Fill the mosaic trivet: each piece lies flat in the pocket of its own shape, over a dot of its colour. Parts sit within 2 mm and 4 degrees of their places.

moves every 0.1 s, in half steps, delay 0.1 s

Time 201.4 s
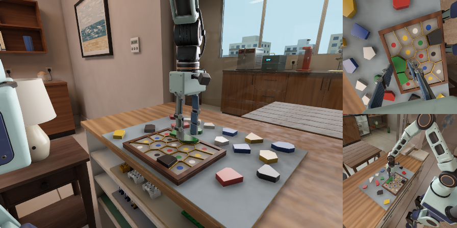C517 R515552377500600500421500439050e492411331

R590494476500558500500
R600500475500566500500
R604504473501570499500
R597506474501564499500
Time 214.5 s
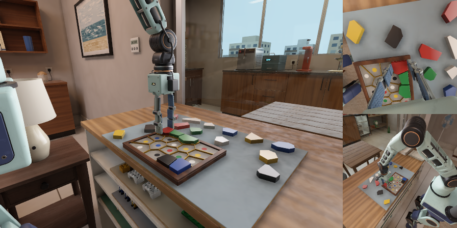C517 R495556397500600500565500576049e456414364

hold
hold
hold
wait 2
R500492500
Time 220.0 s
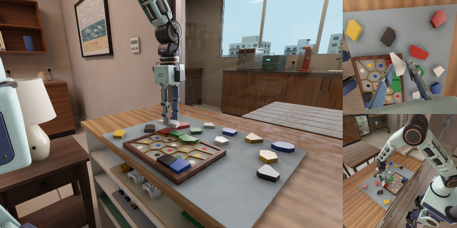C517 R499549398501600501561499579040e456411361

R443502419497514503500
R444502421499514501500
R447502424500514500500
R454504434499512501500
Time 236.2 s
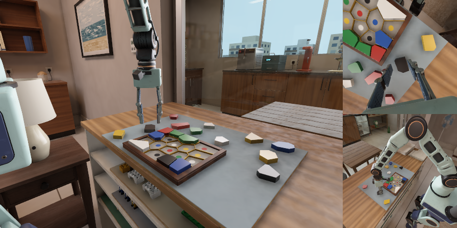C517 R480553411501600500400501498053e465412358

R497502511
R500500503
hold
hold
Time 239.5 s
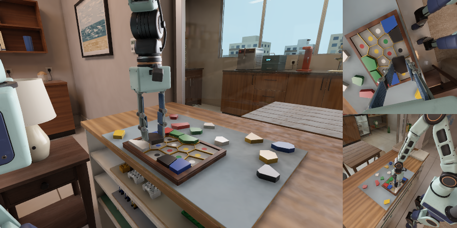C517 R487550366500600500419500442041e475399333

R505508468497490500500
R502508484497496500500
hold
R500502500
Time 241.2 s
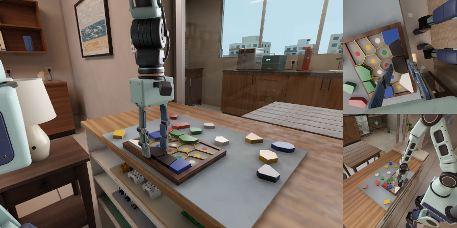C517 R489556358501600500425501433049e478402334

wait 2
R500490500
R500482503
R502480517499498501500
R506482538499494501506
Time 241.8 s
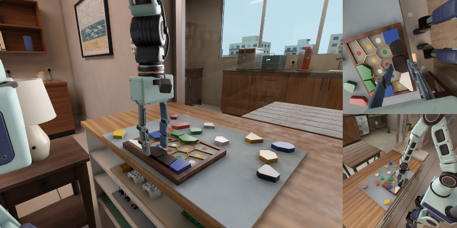C517 R489554358501600500426501433049e478400332

R509488565500490500500
R510494584500486500500
R513498598500484500500
R514500599500486500500
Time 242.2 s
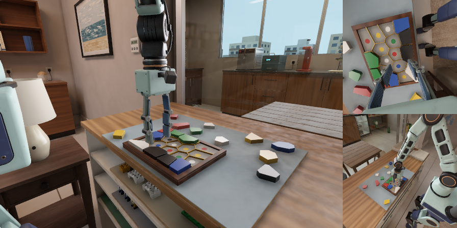C517 R491551371500600500431500428055e479402334

R513500601500486500500
R511500599503484500500
R514500599503484500500
R514500599501484499500
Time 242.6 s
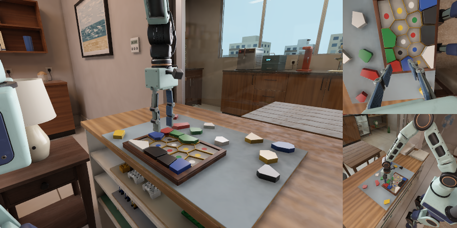C517 R494551392500600499439499421055e482410342

R513500601501484499500
R511500599501486499500
R514500599501486499500
R514502599503484500500
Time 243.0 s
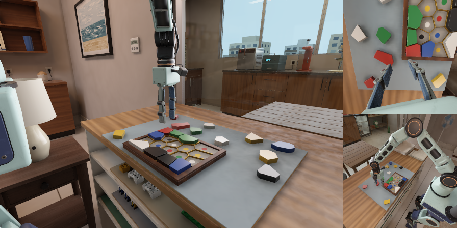C517 R497551414500600499449499414055e485421352

R513502601503484500500
R514504599501484499500
R513506595501486499500
R510506584501488499500
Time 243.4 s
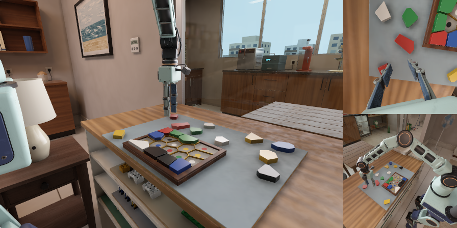C517 R501552438500600499461499408055e484440366

R508504561503492500500
R506504538504494499500
R505502517
R503500506501500499500
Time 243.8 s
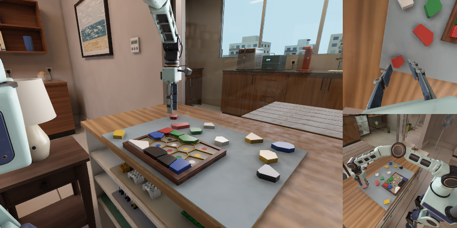C517 R503553449499600499466499406055e481449371

hold
hold
R500498500
hold
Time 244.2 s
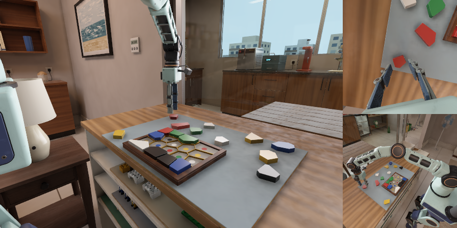C517 R503553450500600500466500406055e481450371

hold
hold
R500512500
R500522500
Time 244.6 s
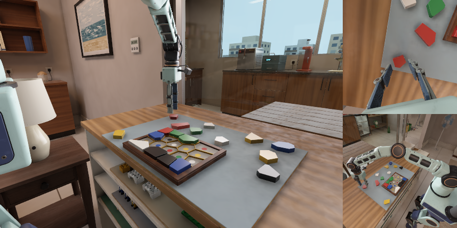C517 R503553450500600500466500406055e481450371

R500528500
R500524500500502500500
R500516500
R501506501500500500479
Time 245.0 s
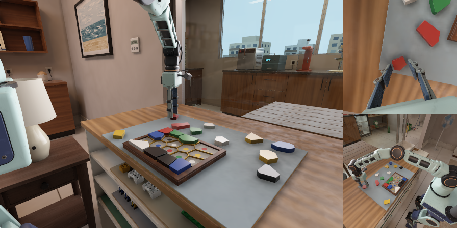C517 R503558450500600500465500406055e481453372

R500502500
R499502499
R500500497
hold
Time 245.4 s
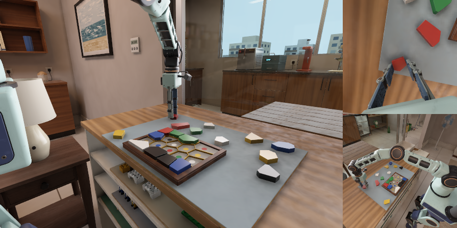C517 R503559450500600500466500406043e481454372

hold
hold
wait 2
R500492500
R500482500
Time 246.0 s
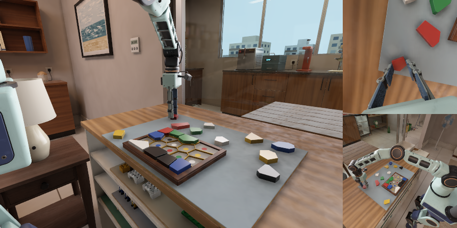C517 R503559449500600500465500406043e481453372

R500472500
R500470497500502500500
R499470482500514500500
R498472460500528500500
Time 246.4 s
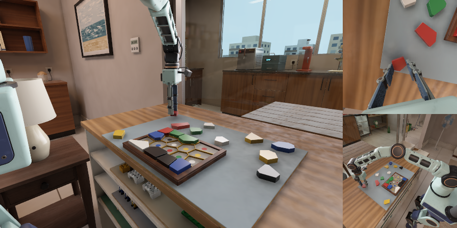C517 R503554449500600500465500406043e481450371

R496480432500548500500
R497488409500564500500
R497494398499574501500
R497498395499576501500
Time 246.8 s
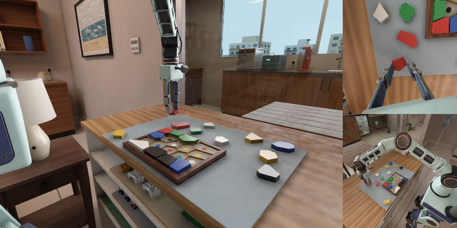C517 R502549433501600501430501428043e483428360

R494500395499574501500
R496500394499576501500
R496500394497576503500
R496500397497576503500
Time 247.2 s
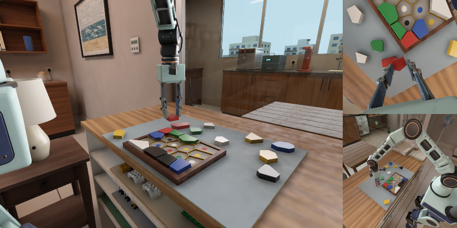C517 R501549413501600501404501471043e480417353

R496500397499574501500
R496500397499574501500
R496500397499574501500
R497500395497576500500
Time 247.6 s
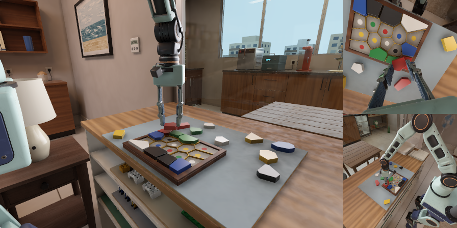C517 R500549390500600501404500527043e475407345

R497502404497570500500
R497506412499564501500
R498508436499546501500
R498508463499526501500
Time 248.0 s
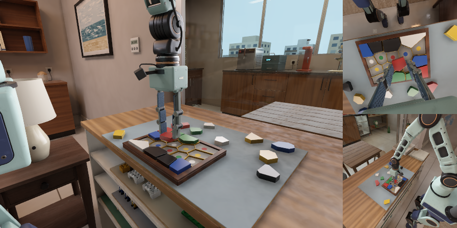C517 R499550369500600500431500572043e472401339

R499508484497512500500
hold
hold
hold
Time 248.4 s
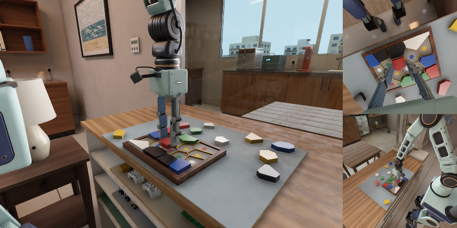C517 R499551364500600499441501581043e473401339

hold
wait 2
R501504501501498499500
R503510503
R501516501500498500500
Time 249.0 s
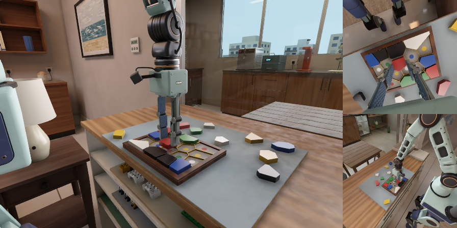C517 R499552364501600500440500580043e473401339

R500518500
R500516500
R501512501500500500510
R500506500500500500508
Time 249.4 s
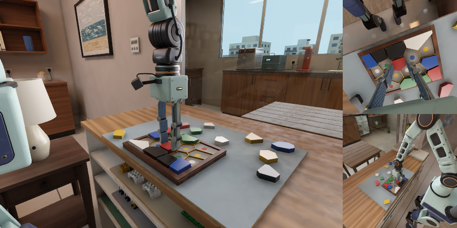C517 R499555365500600500440501580043e475404341

hold
hold
hold
hold
R500492500
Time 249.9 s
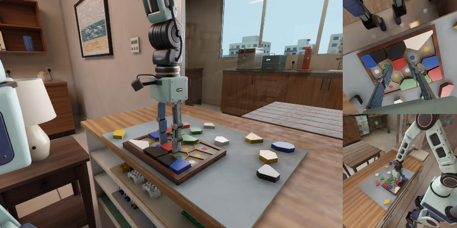C517 R499556364500600500440500580051e475404342

R503482500500502500500
R513480505501512501500
R527482511501524501503
R545488518500542500500
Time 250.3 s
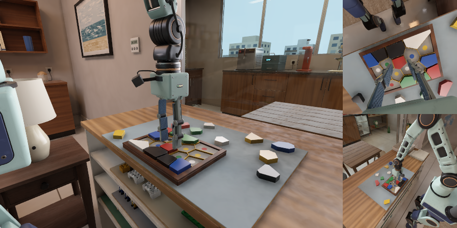C517 R500553365500600500443500582051e474402340

R560494526500556500500
R569498529500562500500
R571500529500566500500
R570500530500566500500
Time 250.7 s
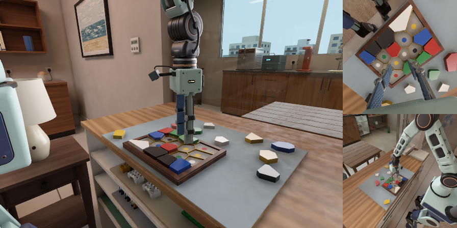C517 R512551370500600500477500597054e476405343

R569500529500566500500
R569502529501564499500
R570506527501564499500
R566508526501560499500
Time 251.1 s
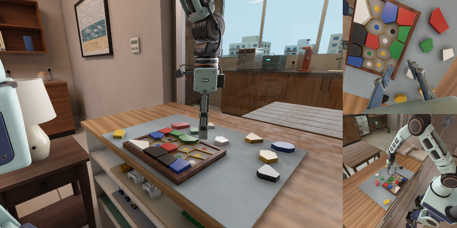C517 R529551376499600500533500594054e480415351

R559506524500556497500
R541504517499540499500
R524504511500522500500
R513502505501510499500
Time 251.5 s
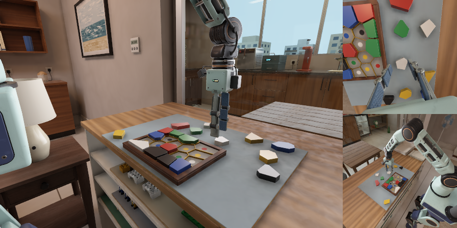C517 R539553380499600499562501578054e482421355

hold
hold
hold
hold
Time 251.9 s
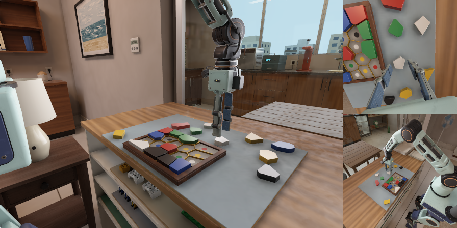C517 R541553381500600500566500575054e483422355

R499512499
R499522499
R499526499
R500524500
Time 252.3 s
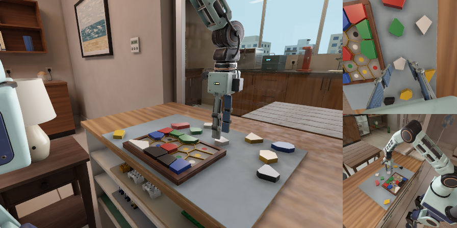C517 R541555381500600500566500575054e483423356

R501516499
R501508499500500500479
R500502500
R501502501
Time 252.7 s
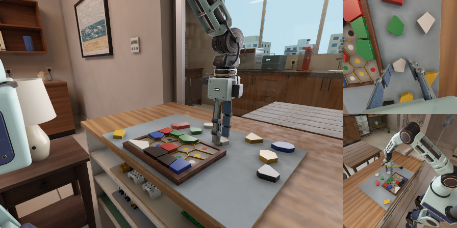C517 R541559381500600500566500575052e485425356

R501500501
hold
hold
R500492500
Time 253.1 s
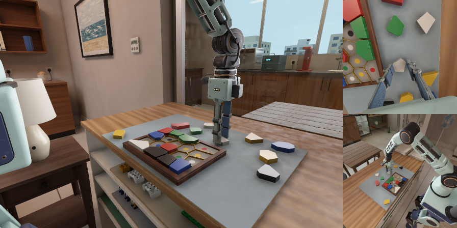C517 R541559381500600500566500575043e485426356

R500482500
R500474500
R497468500500498500500
R487468498500486500500
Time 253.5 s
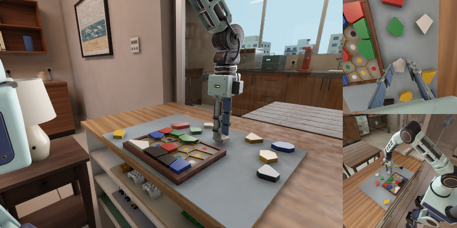C517 R541556381500600500566500575043e483423356

R476472495500470500500
R458480490500452500500
R444488487499436501500
R437496485499428501500
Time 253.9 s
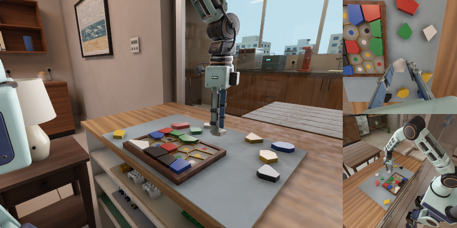C517 R536550380500600500548500588043e480417352

R435498487499424501500
R434500485500424500500
R434500485500424500500
R434500485499426501500
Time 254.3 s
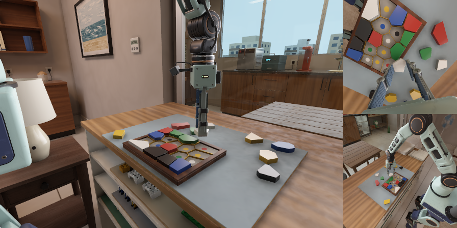C517 R520549377501600500487500599043e476408345

R434500485499426501500
R437502485499428501500
R444506487499436501500
R462508492500456503500
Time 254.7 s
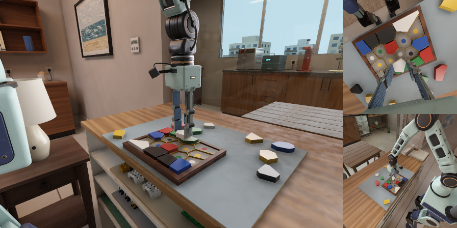C517 R506550374501600500437500578043e474403342

R479508495501474501500
R490506498500488500500
R496504498
hold
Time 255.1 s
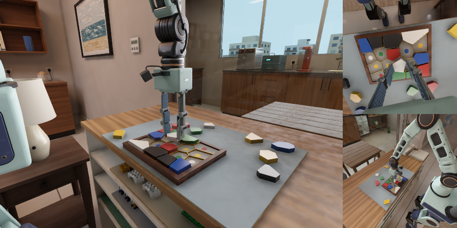C517 R502551373500600500424500565043e474403341

hold
hold
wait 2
R500504500
R501510499
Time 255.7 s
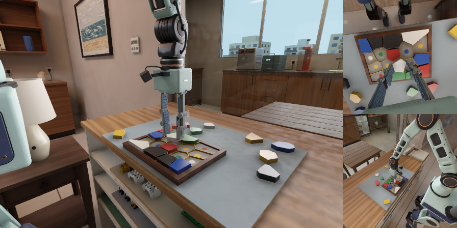C517 R502551373500600500424500565043e474404342

R501516499
R500518500
R500516500
R500512500500502500510
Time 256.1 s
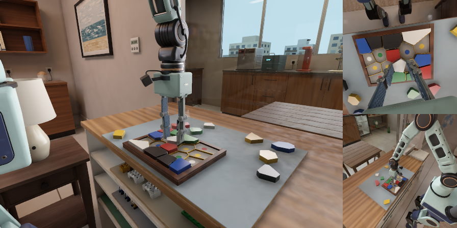C517 R502555373500600500424500565043e476406344

R500506500500502500509
hold
hold
hold
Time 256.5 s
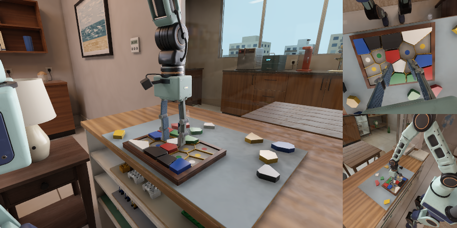C517 R502556373500600500425500566052e476407344

hold
R500490500
R500482503
R501480513501504499500
R502484528500512500500
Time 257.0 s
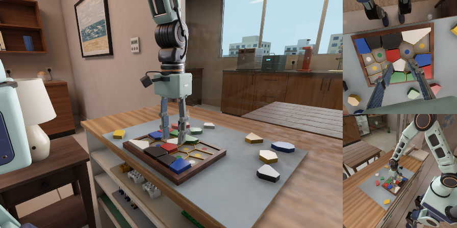C517 R502554373500600500425500566052e475405343

R507488548500520500500
R509494565500528500500
R508498572500532500500
R506500574500532500500
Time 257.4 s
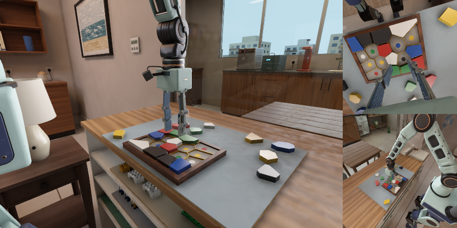C517 R503551382500600500435500576052e473406347

R508500572501530499500
R511500572501530499500
R509502574500532500500
R509504574500532500500
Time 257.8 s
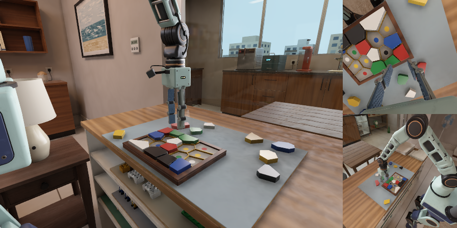C517 R505551398500600500455500589052e470412356

R508506570503530500500
R508506564503526500500
R506506547501518499500
R502506528501512499500
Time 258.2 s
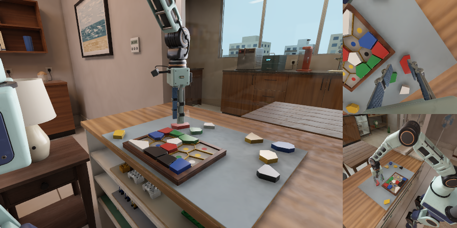C517 R507552413500600500476500597052e468421364

R501502510
hold
hold
hold
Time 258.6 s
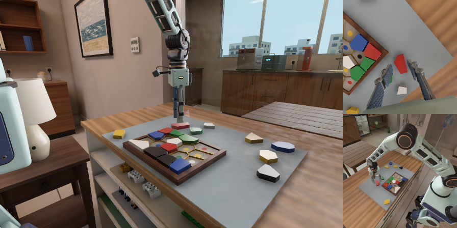C517 R508553417500600500481500598052e467423366

hold
R499510499
R500522497
R501528499
R501524501
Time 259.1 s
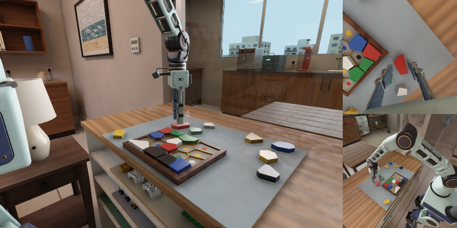C517 R508556417500600500481500598052e468425367

R500514500
R500508500500500500479
hold
R500502503
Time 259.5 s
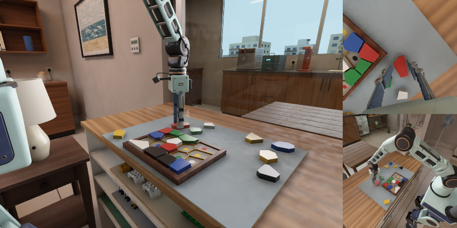C517 R508559417500600500481500598050e469426368

hold
hold
hold
R500492500
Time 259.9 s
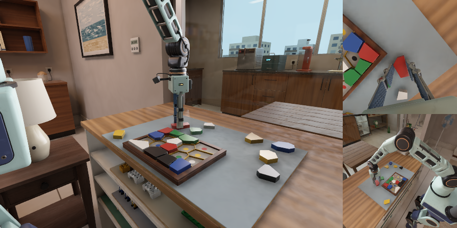C517 R508559417500600500481500598041e469427368

R500482500
R500472500
R500468497500502500500
R505468485500510500500
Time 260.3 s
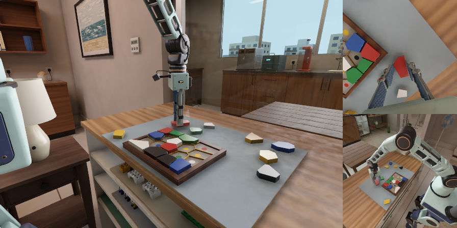C517 R508556417500600500481500598040e468424367

R509472466499520501500
R517480445500532500500
R523488426500542500500
R528494416499546501500
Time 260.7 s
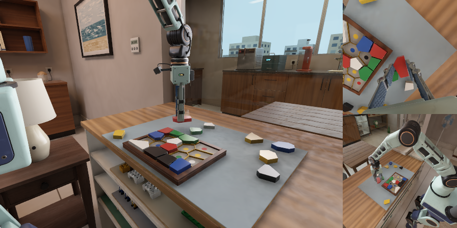C517 R510550410500600500496500600040e467418363

R529498415499548501500
R526500417500550500500
R526500414499550499500
R528500413497550500500
